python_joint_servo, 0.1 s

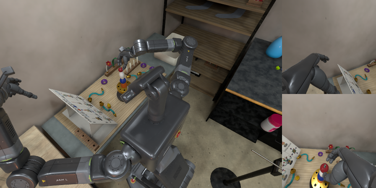R joints 110 73 -91 127 73 -72 88, 432 -249 1176, 14 38 -91, 93 -37 -1, 37, tips 15 20 124, 24 71 125, 6 72 126, -10 43 57, -22 41 51. L joints 92 44 -31 90 74 -99 46, 503 247 1386, 16 -44 -88, -99 -3 -16, 96, tips 15 12 123, 23 -106 124, 6 -106 125, -10 -40 66, -22 -39 60. Torso joints 369. Base. Camera -155 250 1876, 39 -45 -80, -79 -61 -4
right.servo_j([1.913, 1.278, -1.580, 2.224, 1.281, -1.264, 1.533])
right.gripper.move(0.037)
right.move_thumb(0.015, 0.020, 0.124)
right.move_index(0.024, 0.071, 0.125)
right.move_middle(0.006, 0.072, 0.126)
right.move_ring(-0.010, 0.043, 0.057)
right.move_little(-0.022, 0.041, 0.051)
left.servo_j([1.599, 0.771, -0.547, 1.577, 1.296, -1.727, 0.795])
left.gripper.move(0.096)
left.move_thumb(0.015, 0.012, 0.123)
left.move_index(0.023, -0.106, 0.124)
left.move_middle(0.006, -0.106, 0.125)
left.move_ring(-0.010, -0.040, 0.066)
left.move_little(-0.022, -0.039, 0.060)
torso.move(0.369)
base.move(0.000, 0.000, 0.000)

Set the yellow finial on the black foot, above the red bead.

right.servo_j([1.971, 1.211, -1.543, 2.085, 1.471, -1.386, 1.312])
right.gripper.move(0.048)
right.move_thumb(0.015, 0.015, 0.124)
right.move_index(0.024, 0.078, 0.125)
right.move_middle(0.006, 0.078, 0.126)
right.move_ring(-0.010, 0.040, 0.060)
right.move_little(-0.021, 0.039, 0.057)
left.servo_j([1.598, 0.771, -0.547, 1.576, 1.296, -1.726, 0.793])
left.move_ring(-0.010, -0.040, 0.067)
left.move_little(-0.021, -0.039, 0.060)
